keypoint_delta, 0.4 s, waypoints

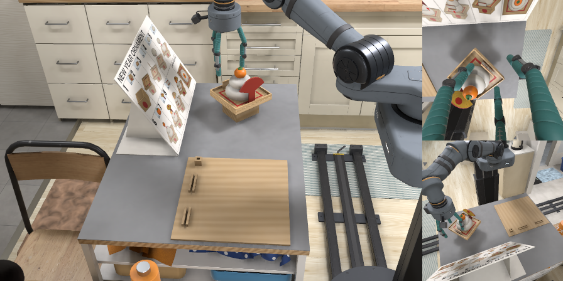R 13 747 1348, 0 100 1, -56 -1 83, 90. Camera 892, -3 62 79, 100 5 0

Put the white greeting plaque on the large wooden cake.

R501421500513498478487500518
